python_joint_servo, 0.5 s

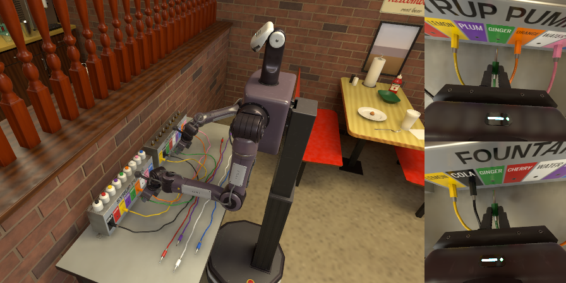R joints 24 30 -48 86 -35 -56 81, 534 -135 843, 42 1 -91, 3 -100 0, 13. L joints -2 12 -1 91 -20 -61 26, 523 264 843, 42 1 -91, 3 -100 0, 13. Torso joints 860. Base. Camera -48 1010 1878, 24 -76 -60, -94 -34 5
right.servo_j([0.411, 0.520, -0.839, 1.493, -0.604, -0.975, 1.415])
right.gripper.move(0.013)
left.servo_j([-0.039, 0.210, -0.012, 1.586, -0.355, -1.072, 0.449])
left.gripper.move(0.013)
torso.move(0.860)
base.move(0.000, 0.000, 0.000)

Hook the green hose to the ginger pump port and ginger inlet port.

right.servo_j([0.477, 0.464, -0.834, 1.378, -0.602, -0.951, 1.370])
right.gripper.move(0.000)
left.servo_j([0.059, 0.205, -0.028, 1.490, -0.347, -1.069, 0.436])
left.gripper.move(0.000)
